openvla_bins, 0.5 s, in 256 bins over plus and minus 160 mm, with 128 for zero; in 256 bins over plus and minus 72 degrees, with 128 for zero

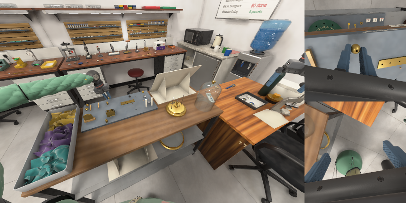R 659 -74 506, 0 75 67, 89 31 -35, 110. L -374 -34 869, 24 70 67, 96 -29 -4, 19. Base. Head 4 41. Camera 602, 0 -75 -66

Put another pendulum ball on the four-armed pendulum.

128 128 128 128 128 128 255 128 107 109 128 128 128 26 128 128 128 128 128
